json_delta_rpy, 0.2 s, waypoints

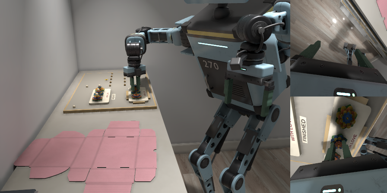R 356 -354 59, -1 1 -100, -100 2 1, 22. L 450 394 214, 0 0 -100, 0 -100 0, 110. Base. Camera 1064 824 491, -52 -79 -33, -83 55 -2

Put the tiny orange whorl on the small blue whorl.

{"right": {"position": {"x": 0.0, "y": 0.1, "z": 0.4}, "rotation": {"roll": -0.5, "pitch": -0.1, "yaw": 0.3}, "grip": 0.29}, "left": {"position": {"x": -0.1, "y": 0.0, "z": 0.0}}, "base": {"forward": 0.1, "left": 0.1, "turn_left": 0.0}}
